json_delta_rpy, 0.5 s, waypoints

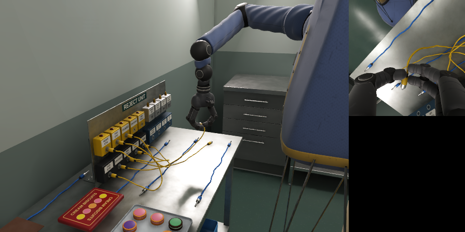R 534 -281 161, 2 -3 -100, 73 68 0, 1, tips 0 -12 158, 15 11 159, -15 13 160. Base. Camera 150 938 689, 37 -86 -35, -92 -39 -2

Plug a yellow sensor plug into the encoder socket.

{"arm": {"position": {"x": 24.2, "y": 110.0, "z": 67.2}, "rotation": {"roll": -0.4, "pitch": 0.0, "yaw": 30.4}, "grip": 0.00, "thumb": {"thumb_x": 0.0, "thumb_y": 5.3, "thumb_z": -3.0}, "index": {"index_x": 0.0, "index_y": -3.2, "index_z": -1.7}, "middle": {"middle_x": 0.0, "middle_y": -6.4, "middle_z": -3.2}}, "base": {"forward": -0.1, "left": -0.3, "turn_left": 0.0}}
